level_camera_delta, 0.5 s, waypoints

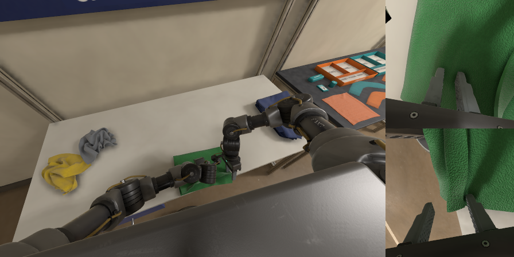R 204 751 238, 13 91 -38, -30 40 87, 50. L 30 757 277, -15 88 45, 29 47 -84, 19. Base. Head -14 54. Camera 1603, 0 81 58, 100 0 0

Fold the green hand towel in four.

R498502506500500500500 L499501504500500500501 B500500500 E500500
